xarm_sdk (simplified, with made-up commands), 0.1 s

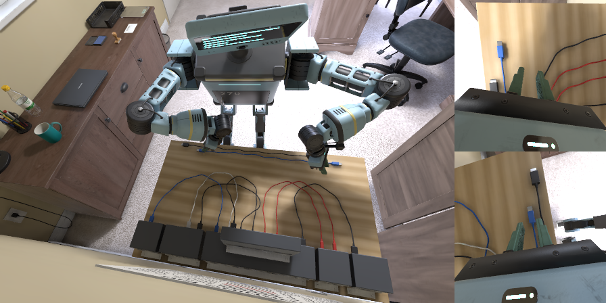R 325 -167 56, -2 -50 -86, -100 5 0, 26. L 425 373 74, 18 48 -86, 93 -35 0, 26. Base. Camera 849 62 932, -49 -12 -86, -9 99 -8
right.set_servo_cartesian([324.6, -167.2, 55.7, -179.8, -30.2, -93.2])
right.set_gripper_position(199)
left.set_servo_cartesian([424.8, 372.7, 74.4, -179.9, -30.7, 69.2])
left.set_gripper_position(200)
base.move(0.0, 0.0, 0.0)

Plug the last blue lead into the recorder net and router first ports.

right.set_servo_cartesian([324.5, -166.4, 55.7, -179.9, -30.5, -93.1])
left.set_servo_cartesian([391.4, 397.0, 64.5, -179.9, -30.8, 78.2])
